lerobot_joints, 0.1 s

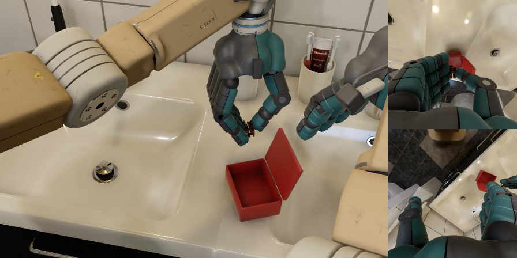R joints 87 -8 38 -164 117 124, 632 79 1193, 0 0 -100, 0 100 0, 156, tips 0 -96 181, 43 93 184, 14 93 184, -14 93 184, -43 93 184. L joints 59 30 36 -146 104 -33, 660 371 997, -9 -19 -98, 89 -45 1, 12, tips 0 21 179, 43 -18 183, 14 -18 183, -14 -18 183, -43 -18 183. Torso joints 613. Camera 216 -142 1666, 37 59 -72, 84 -54 -1
{"right_j1.pos": 87.4, "right_j2.pos": -8.2, "right_j3.pos": 37.8, "right_j4.pos": -164.1, "right_j5.pos": 116.5, "right_j6.pos": 123.8, "right_grip.pos": 100, "right_thumb_x.pos": 0.0, "right_thumb_y.pos": -95.8, "right_thumb_z.pos": 180.6, "right_index_x.pos": 42.7, "right_index_y.pos": 92.9, "right_index_z.pos": 183.7, "right_middle_x.pos": 14.2, "right_middle_y.pos": 92.9, "right_middle_z.pos": 183.7, "right_ring_x.pos": -14.2, "right_ring_y.pos": 92.9, "right_ring_z.pos": 183.7, "right_little_x.pos": -42.7, "right_little_y.pos": 92.9, "right_little_z.pos": 183.7, "left_j1.pos": 59.4, "left_j2.pos": 30.0, "left_j3.pos": 35.6, "left_j4.pos": -145.9, "left_j5.pos": 104.3, "left_j6.pos": -33.2, "left_grip.pos": 8, "left_thumb_x.pos": 0.0, "left_thumb_y.pos": 20.6, "left_thumb_z.pos": 179.3, "left_index_x.pos": 42.7, "left_index_y.pos": -17.6, "left_index_z.pos": 182.8, "left_middle_x.pos": 14.2, "left_middle_y.pos": -17.6, "left_middle_z.pos": 182.8, "left_ring_x.pos": -14.2, "left_ring_y.pos": -17.6, "left_ring_z.pos": 182.8, "left_little_x.pos": -42.7, "left_little_y.pos": -17.6, "left_little_z.pos": 182.8, "t1.pos": 612.9}

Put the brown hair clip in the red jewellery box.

{"right_j1.pos": 87.4, "right_j2.pos": -8.2, "right_j3.pos": 37.8, "right_j4.pos": -164.1, "right_j5.pos": 116.5, "right_j6.pos": 123.8, "right_grip.pos": 100, "right_thumb_x.pos": 0.0, "right_thumb_y.pos": -95.8, "right_thumb_z.pos": 180.6, "right_index_x.pos": 42.7, "right_index_y.pos": 92.8, "right_index_z.pos": 183.7, "right_middle_x.pos": 14.2, "right_middle_y.pos": 92.8, "right_middle_z.pos": 183.7, "right_ring_x.pos": -14.2, "right_ring_y.pos": 92.8, "right_ring_z.pos": 183.7, "right_little_x.pos": -42.7, "right_little_y.pos": 92.8, "right_little_z.pos": 183.7, "left_j1.pos": 58.5, "left_j2.pos": 29.9, "left_j3.pos": 37.2, "left_j4.pos": -144.6, "left_j5.pos": 105.3, "left_j6.pos": -23.2, "left_grip.pos": 0, "left_thumb_x.pos": 0.0, "left_thumb_y.pos": 6.9, "left_thumb_z.pos": 174.3, "left_index_x.pos": 42.7, "left_index_y.pos": -11.8, "left_index_z.pos": 180.7, "left_middle_x.pos": 14.2, "left_middle_y.pos": -10.4, "left_middle_z.pos": 180.2, "left_ring_x.pos": -14.2, "left_ring_y.pos": -10.4, "left_ring_z.pos": 180.2, "left_little_x.pos": -42.7, "left_little_y.pos": -11.7, "left_little_z.pos": 180.7, "t1.pos": 612.9}
